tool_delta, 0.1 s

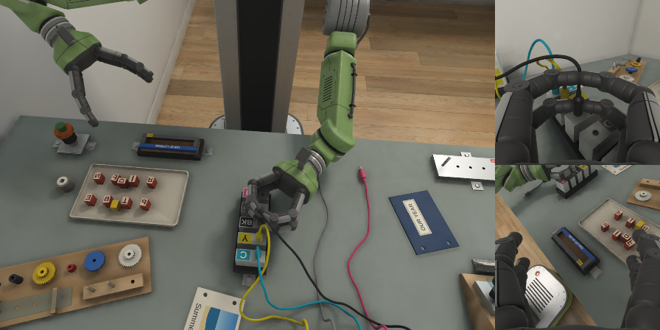R -268 473 482, 65 57 -50, -69 18 -70, 126, tips 18 -74 147, 18 74 147, -18 74 147, -18 -74 147. L 15 538 234, -66 -3 -75, -75 1 66, 0, tips 18 7 131, 18 -4 131, -18 -9 129, -18 12 129. Base. Camera 625, 0 84 55, 100 1 0

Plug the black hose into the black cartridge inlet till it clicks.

R500500500500500500500 L476502496500499499500t501478481i500531470m500530475r500470476 B500500500
